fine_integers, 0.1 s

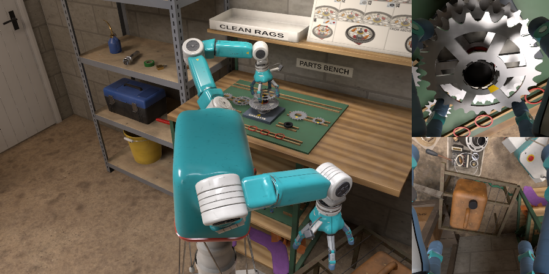R 294 -384 1002, 0 0 -100, 0 100 0, 126, tips 0 -73 123, 72 0 123, 0 72 123, -72 0 123. L 287 531 980, 11 2 -99, 86 -50 8, 107, tips 0 61 124, 60 0 123, 0 -59 123, -60 0 123. Base. Camera 20 -1079 1824, -1 84 -55, 100 -3 -7
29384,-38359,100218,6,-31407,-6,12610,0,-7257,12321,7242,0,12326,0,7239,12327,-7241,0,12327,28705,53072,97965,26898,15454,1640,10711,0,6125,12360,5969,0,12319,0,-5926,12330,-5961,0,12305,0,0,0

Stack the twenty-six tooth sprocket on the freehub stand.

29389,-38360,100209,11,-31412,-7,12610,0,-7253,12323,7235,0,12329,0,7235,12329,-7235,0,12329,28612,53148,97923,26844,15420,1764,9226,0,5892,12400,5535,0,12375,0,-5505,12394,-5488,0,12381,1,0,-2
